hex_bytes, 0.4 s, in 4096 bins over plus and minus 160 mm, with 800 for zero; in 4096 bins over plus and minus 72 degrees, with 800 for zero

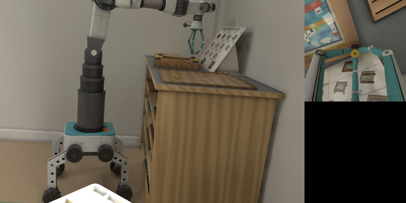R 289 131 2029, 0 100 0, 80 0 60, 18, tips 0 -16 199, 14 7 199, -14 8 199. Base. Camera 1016, 2 23 97, 100 -8 0

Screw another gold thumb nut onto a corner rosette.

8057FF819800800800FA7800800800800800800800800800800800800
